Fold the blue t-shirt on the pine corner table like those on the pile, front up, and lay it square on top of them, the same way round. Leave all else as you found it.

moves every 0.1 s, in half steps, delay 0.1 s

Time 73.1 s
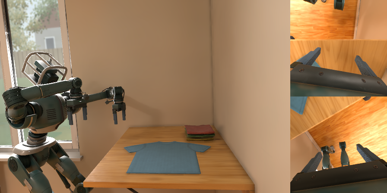C506 R404561551500600500465500406110e354518496 L452581624499600500536500593110e428536694

hold
B502498501
B508494504
B517489508
B526483512
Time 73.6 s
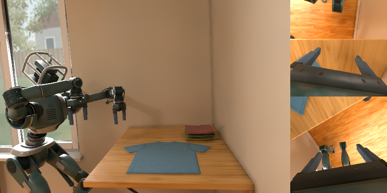C506 R406561549500600500466500406110e355518495 L453581623499600500535500594110e428536693

B533478515
B539473518
B545470520
B550467522
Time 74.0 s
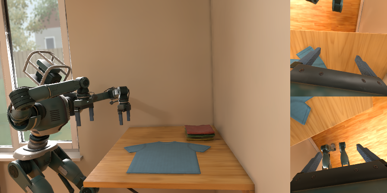C506 R422561537500600500471500404110e375518479 L465581613499600500530500595110e437536682

B552466524
B553465525
B554465525
B553465524
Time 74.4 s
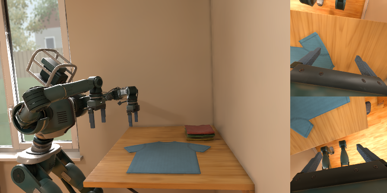C506 R441561524500600500477500403110e394518466 L479581603499600500524500597110e445536671

B550467523
B545470521
B540474519
B533478515
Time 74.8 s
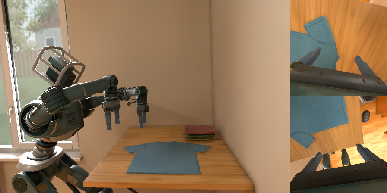C506 R462561512500600500484500401110e420518450 L494581593499600500517500599110e456536659

B526482512
B518487508
B510493505
hold
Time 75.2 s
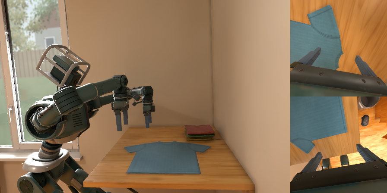C506 R473561506500600500487500401110e435518442 L503581588499600500514500599110e463536652

hold
hold
hold
hold
R501508497500508500460 L495504498500508500460
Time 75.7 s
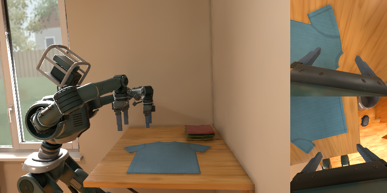C506 R472561507500600500487500401110e435518442 L502581588499600500514500599110e463536652

R504518494500518500460 L490510496500516500460
R506524493500522500460 L486512493500522500460
R506524493500524500460 L484514494500524500460
R505526491500526500460 L484514492500526500460
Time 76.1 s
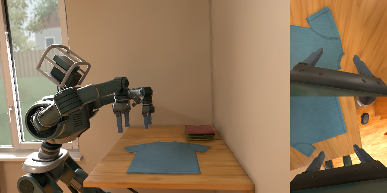C506 R473564506500600500477500403087e435519441 L501583588499600500524500597093e463536652

R507528491500528500464 L482516493500528500461
R507530491500530500500 L481516491500530500500
R507530491500530500500 L481518491500530500500
R506532489500532500500 L480518489500532500500
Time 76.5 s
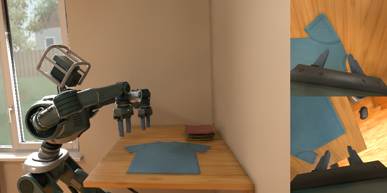C506 R474570504500600500458500409051e435521440 L497586586499600500543500590057e463538653

R508534488500534500500 L478518490500534500500
R509534490500534500500e498506494 L476518490500536500500
R508536488500536500500e498508494 L476520490500536500500
R508536488500536500500e498508494 L477520488500536500500
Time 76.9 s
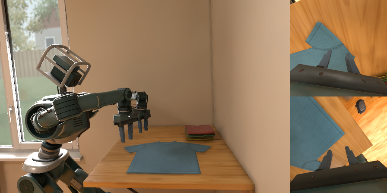C506 R476577502500600500437500422042e435524439 L492590584499600500564500577045e463540653

R508538488500536500500 L477520488500536500500
R508536488499536498500 L476520489500536500500
R508536488499536498500 L476520489500536500500
R508536488500536500500 L476520489500536500500e502500495
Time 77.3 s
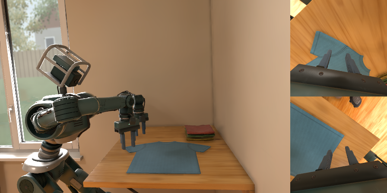C506 R478585499500600500418500442042e434526438 L487594581500600500582500557045e463542653

R511536489500536500500e501512497 L478520490500536500500e503502497
R509536490500536500500e501508497 L478518490500536500500
R509534490500534500500 L478518490500534500500
R508534488500532500500 L478520490500532500500
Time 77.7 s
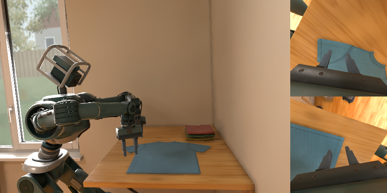C506 R480593496500600500405500469042e435530437 L482599579500600500595500530045e464544652

R508532488500532500500 L481518491500530500500
R507530491499530498500 L482516493500530500500
R505528491500528500500 L482514493500528500500
R505526491500526500500 L482514493500526500500
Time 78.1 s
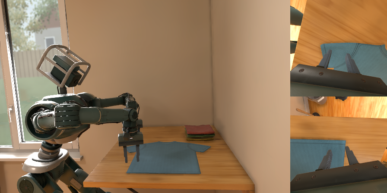C506 R482600494500600500400500492042e435532437 L477603577500600500600500508045e464546651

R505526491500524500500 L484514492500524500500
R506522493500524500500 L486514493500522500500
R506518493499520498500 L489512494500520500500
R503512497499512498500 L492506497500512500500
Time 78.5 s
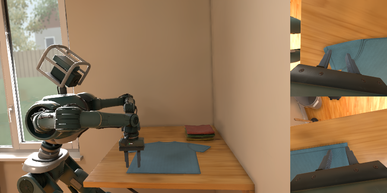C506 R483605493499600500400499508042e435534436 L474605576500600500600500492045e465547650

hold
hold
hold
R499502498 L500502500
R497506499 L499506498
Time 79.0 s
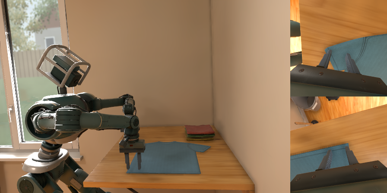C506 R483606492500600500401500513042e435535436 L473606575500600500599500487045e465547650

R496510500 L499510498
R496512500 L501512497
R496510500 L501512497
R497510499 L498512496
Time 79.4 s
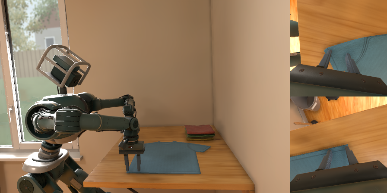C506 R482608492500600500401500513042e435536436 L473608575500600500599500487045e465548650

R497512499501498502500 L499512498
R497512499 L499512498
R498512501 L499512498502500499500
R498500501 L500498500500500500500
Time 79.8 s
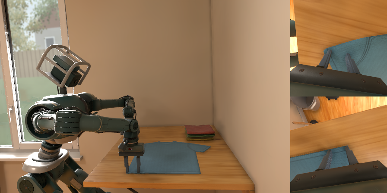C506 R482610492500600500401500512042e435536436 L473611574500600500599500487045e466550649

hold
hold
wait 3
R498502501
R498504501 L500502500502500499500
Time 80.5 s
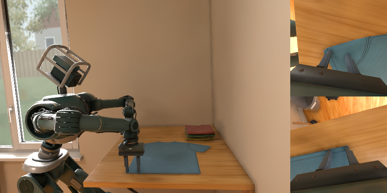C506 R482610492500600500401500512042e435537436 L473610574500600500599500487045e466549649

L500504500
R497506499 L500506500
L500508500
L500508500
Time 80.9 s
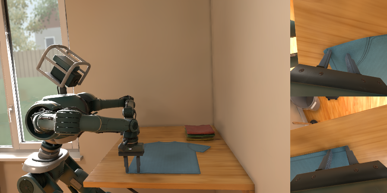C506 R482610492500600500401500512042e435537436 L473611574500600500599500487044e466550649

L500508500
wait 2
R500506500501500502490 L500508500500500500490
L500506500
hold
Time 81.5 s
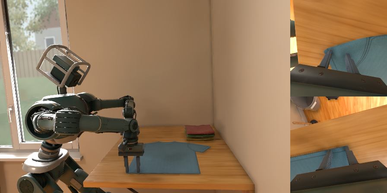C506 R482610492500600500401500512036e435537436 L473611574500600500599500487037e466550649

R497508499 L500506500500500500497
hold
R497506499
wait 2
R498506501500500500490 L501506502500500500490
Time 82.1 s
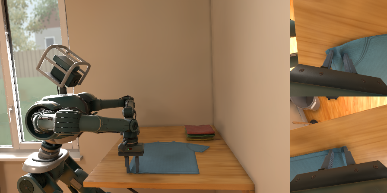C506 R482610492500600500401500512032e435537436 L473611574500600500599500487032e466550649

hold
hold
R499508498501500502497 L500506500
hold
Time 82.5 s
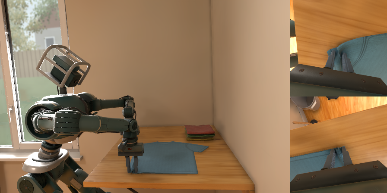C506 R481610492501600500401501513020e435537436 L473611574500600500599500487022e466550649

hold
R499506498
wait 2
R499506498499500503492 L500506500500500500490
hold
R500508500
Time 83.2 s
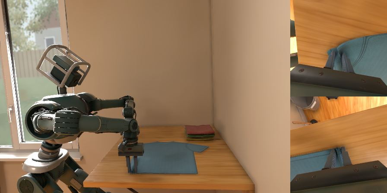C506 R481610492500600500401500512018e435537436 L473611574500600500599500487021e466550649

L501506502500500500497
hold
hold
hold
R497506499500500500494 L500506500502500499495
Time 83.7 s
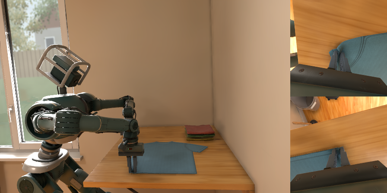C506 R482610492500600500401500513012e435537436 L473611574500600500599500487010e466550649

R497506499500500500494 L500506500502500499495
R500508500501500502494
hold
R500506500
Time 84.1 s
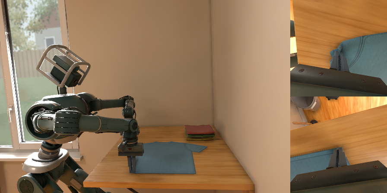C506 R481610492500600500401500513004e435537436 L473611574501600500599499487004e466550649

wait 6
R500508500
hold
hold
R500506500
hold
hold
hold
hold
R500508500
hold
R500506500
hold
hold
hold
R500508500
hold
R500506500
hold
hold
hold
hold
R500508500
hold
R500506500
hold
hold
hold
R500508500
hold
R500506500
hold
hold
hold
R500508500
hold
R500506500
hold
hold
hold
R500508500
hold
R500506500
hold
hold
hold
R496504500 L494504502499500503500
R489500500500502500500 L490500502
R485498500 L484498503
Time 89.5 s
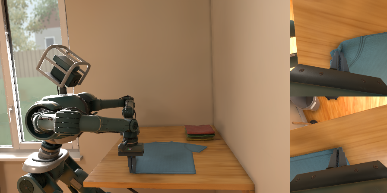C506 R481610492500600500401500513004e435537436 L473611574501600500599499487004e466550649

R481498501 L480498504
R479498502 L478498505
R476498504 L476498504
R473498503 L473498503
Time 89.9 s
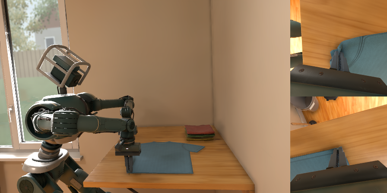C506 R477609493500600500401500513004e433537434 L468610575500600500599500487004e465550650

R471498503 L471500503
R471498503 L469500504
R469500504 L467500505
R469500504 L469500504
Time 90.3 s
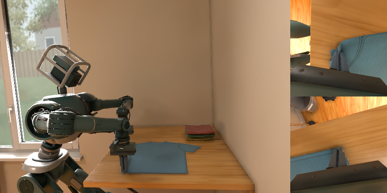C506 R471609493500600500401500513004e431537432 L463610576500600500599500487004e464550651

R472500505 L471500503
R474500505 L473500503
R476500504 L476500504
R480500504 L479500502
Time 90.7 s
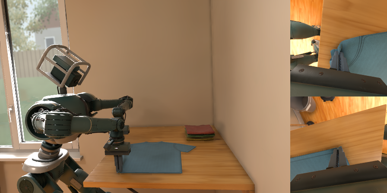C506 R464609494500600500401500513004e428537430 L456610577500600500599500487004e464551652

R484500503 L484500503
hold
L496502500
hold
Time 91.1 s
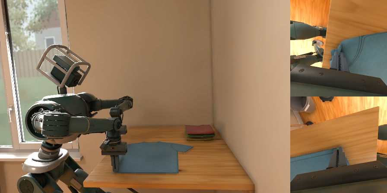C506 R462609495500600500401500513004e427537430 L453610577500600500599500487004e464551652

L500500500
hold
hold
R499498503 L502494499499500503500
R499496503 L501488497
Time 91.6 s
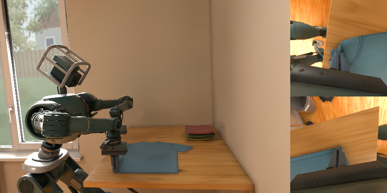C506 R462609495500600500401500513004e427537430 L453610577500600500599500487004e464551651

R500494500 L502484499501500502500
R500494500501500502500 L504482498501500502500
R502494499502500504500 L506478498
R502494499 L506476500500500504500
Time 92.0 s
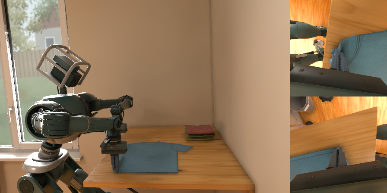C506 R462607495499600500401499513004e427536430 L454606577498600500599502487004e464549651

R502492499500500504500 L511474500500500506500
R504490500500500506500 L514472498502500506500
R506490500500500506500e503498501 L516470497500500506500e503478497
R506490500501500508500e507490506 L521468498501500508500
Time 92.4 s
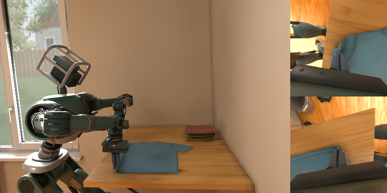C506 R462606495495600501401495513004e428536430 L456600576494600501599506487004e464547651

R506488500501500508500 L527468497501500508500
R509488501501500508500 L533470495501500508500
R510490498502500510500 L537472495502500510500
R512490497502500510500 L542472496502500510500
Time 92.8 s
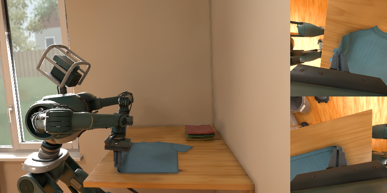C506 R464603495489599502401489513004e429534432 L462594576488599501598512487004e465543650

R512492497501500513500 L545476494500500511500
R514492498501500513500 L548480495501500513500
R514494498501500513500 L552486494503500512500
R514494498503500512500 L555490492503500512500
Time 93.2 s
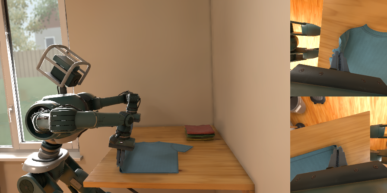C506 R467601494480598503403480513004e432534434 L472589575479598502597521487004e467542647

R514496498503500512500 L555494492501500513500
R514498498501500513500 L554500495501500513500
R514500498502500514500 L552506495501500513500
R514500498502500514500 L550510494504500514500
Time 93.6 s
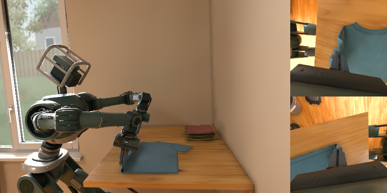C506 R470601494470595504406469513004e436535437 L485588573468595503594532487004e471543639

R512502497502500514500 L547516493504500514500e514492461
R510504498501500513500e518504516 L543520493501500513500e512486462
R510506498501500513500e518502516 L539520494500500511500e512498462
R510506498501500513500 L533524497501500513500e511510465
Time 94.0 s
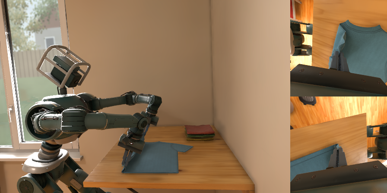C506 R473601493461592505409460512004e440536441 L495592571459591505590541488004e474542630

R508510499503500512500 L530530498503500512500
R506508500503500512500 L524528496502500510500
R504508498501500513500 L518526497502500510500
R504508498500500511500 L514526498502500510500
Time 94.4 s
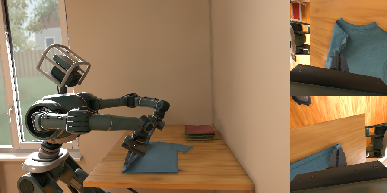C506 R474603493453588507413453512004e442538443 L500597571452588506587548488004e476545625

R502508499502500510500 L511526500502500510500
R502508499501500508500 L508524499501500508500
R502506499500500506500 L506522500500500506500
R502506499500500506500 L504520498500500506500
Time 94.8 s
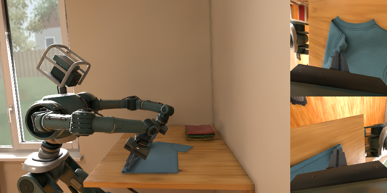C506 R475604493447585508416447511004e445540445 L502602570446584507583555489004e477548619

R500506500500500506500 L502516499500500506500
R500504500500500506500 L500514500
L500508500501500502500
R500500500
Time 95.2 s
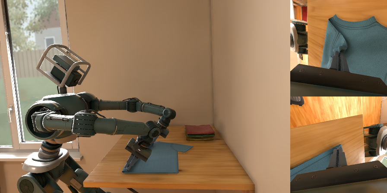C506 R475605493443582508419443511004e446542447 L502606570443582507581558489004e477551615

hold
hold
L496500502
L490500502e500488511
L486502504e501484513
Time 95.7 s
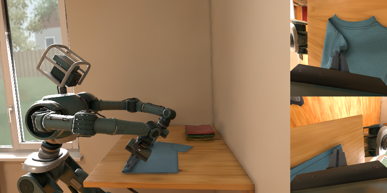C506 R475605493443582508419443511004e446542447 L502606570443582507581558489004e477550616

L486502502e499488513
L486502502
L488502503502502499500
hold
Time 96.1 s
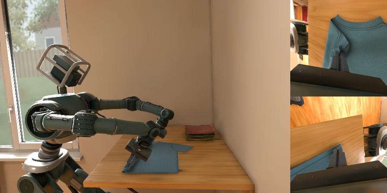C506 R475605493443582508419443511004e446542447 L499606571443582507581558489004e477549619

L497500499500500500500
hold
hold
hold
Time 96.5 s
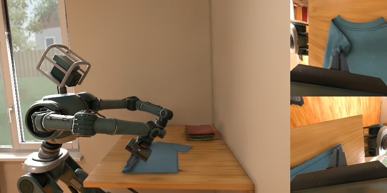C506 R475605493443582508419443511004e446542447 L498606571443582508581557489004e477549619

R500500500500500500526 L500500500500500500526
hold
hold
hold
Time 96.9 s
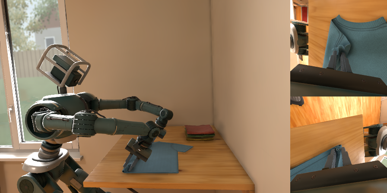C506 R475605493443582508419443511023e446542447 L498606571443582508581557489018e477549619

hold
hold
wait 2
R502500499500500500512 L502498499500500500512
R516496497499500498500 L516494497
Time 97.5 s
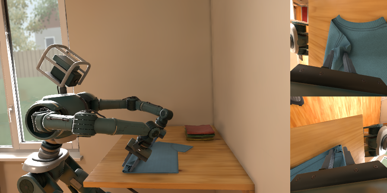C506 R475605493443582508419443511030e446542447 L498606571443582508581557489030e477549619

R533490497 L533488495499500498500
R545484494498498496500 L545482494500500496500
R549480492500498494500 L550476494499500492500
R550478494498500486500 L545474494498500486500
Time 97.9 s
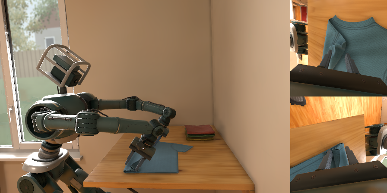C506 R481603492445583507418444511042e449541450 L504604570444583508582556489042e477548614

R547476493496500480500 L539472494498500479500
R543474495496500476500 L535468496498500475500
R539474494497500473500 L532468498495500474500
R533476495496500476500 L524470496496500476500
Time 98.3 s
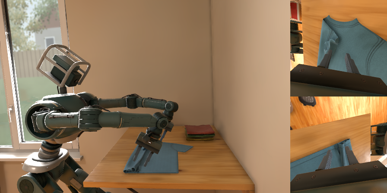C506 R491598491456590506411456512042e450538452 L513598569456590506589545488042e478544611

R525476498497500477500 L518472497497500477500e497472523
R515480500497500482500 L512476497497500482500e496472521
R508484499498500486500 L506482500498500486500
R504492498 L503490501
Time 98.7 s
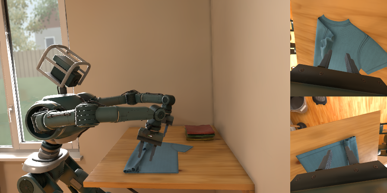C506 R497593490472596503405472513042e447533450 L517591568472596503595528487042e477537617

hold
hold
R500500500
R498500501500500500488 L497500499500500500488
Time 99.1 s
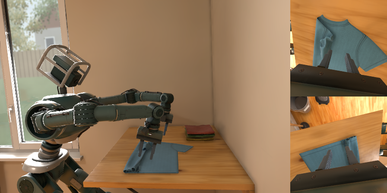C506 R497592490474597503404474513042e447533449 L517591568474597504596526487042e476536618

R494500500498500496500 L487502501498500496500
R486500502499500492500e485484485 L475502502499500492500
R478502505499500487500e477484475 L465502504499500487500
R472504505498500486500 L456504503498500486500
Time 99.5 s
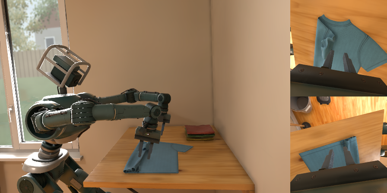C506 R495592491478598503403478513030e445532448 L514591569478598503597522487030e476536622

R467506505497500484500 L448508505497500484500
R464508507497500482500 L443512504497500482500
R460510508498500479500 L439514504496500480500
R456512508498500479500 L434516504496500480500e478492551
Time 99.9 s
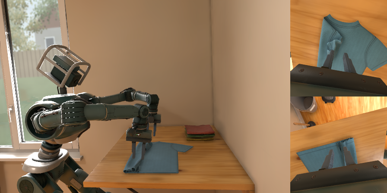C506 R488594492491600501401491513030e439530441 L503593570491600501599509487030e472535634

R449514508499500483500 L430518503497502482500e479494543
R446516510499500487500 L428520504498502486500e482498536
R446520510498500490500 L432524505498500490500e487504525
R450522510498500490500 L442526503499500492500e491504519
